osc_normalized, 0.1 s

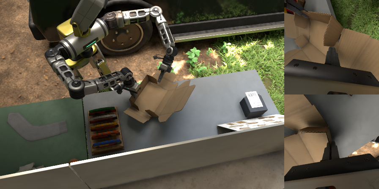R 483 11 826, 27 7 -96, -93 -23 -28, 3. L 518 213 832, 18 -65 -74, -18 72 -67, 0. Base. Camera 993 -538 2146, -32 39 -87, 72 70 5

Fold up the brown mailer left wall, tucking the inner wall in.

[0.000, 0.000, 0.000, 0.000, 0.000, 0.000, 0.99, 0.005, 0.114, -0.004, 0.008, -0.027, 0.033, 0.99, 0.000, 0.000, 0.000]
